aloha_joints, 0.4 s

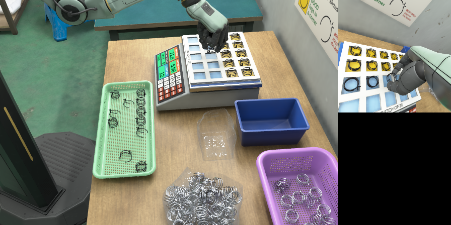R joints 64 33 78 -19 -80 30, 342 -650 160, 0 0 -100, -11 -99 0, 14, tips 20 32 149, 21 77 150, 9 53 78, -13 50 69. Torso joints 654. Base. Camera -580 -956 822, 62 33 -71, 43 -90 -4
[1.117, 0.581, 1.367, -0.332, -1.394, 0.529, 0.12, 0.020, 0.032, 0.149, 0.021, 0.077, 0.150, 0.009, 0.053, 0.078, -0.013, 0.050, 0.069, 0.654, 0.000, 0.000, 0.000]

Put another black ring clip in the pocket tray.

[1.118, 0.574, 1.362, -0.332, -1.381, 0.534, 0.00, 0.020, 0.038, 0.148, 0.021, 0.072, 0.149, 0.009, 0.052, 0.079, -0.013, 0.050, 0.069, 0.654, 0.000, 0.000, 0.000]
